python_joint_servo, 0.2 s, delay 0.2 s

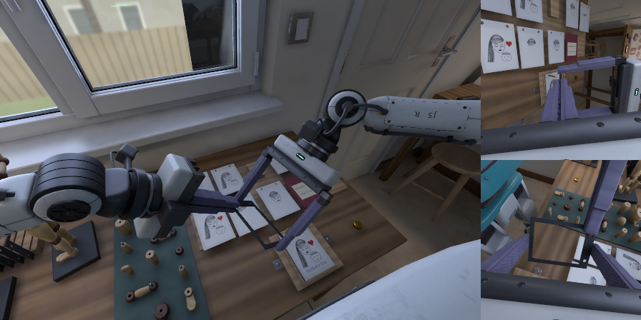R joints 83 74 -90 123 -58 63 -64, 325 -150 192, -16 65 -74, 97 23 -1, 123. L joints 81 32 -87 121 79 -44 -80, 365 -101 215, 6 -74 -67, 15 -65 74, 2. Torso joints 378. Base. Camera 145 -31 570, 66 -27 -70, -38 -92 0
right.servo_j([1.452, 1.285, -1.573, 2.143, -1.006, 1.100, -1.122])
right.gripper.move(0.123)
left.servo_j([1.414, 0.561, -1.525, 2.108, 1.375, -0.770, -1.389])
left.gripper.move(0.002)
torso.move(0.378)
base.move(0.000, 0.000, 0.000)

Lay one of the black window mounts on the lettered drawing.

right.servo_j([1.449, 1.282, -1.573, 2.136, -0.998, 1.103, -1.127])
right.gripper.move(0.119)
left.servo_j([1.412, 0.563, -1.526, 2.114, 1.361, -0.766, -1.385])
left.gripper.move(0.030)
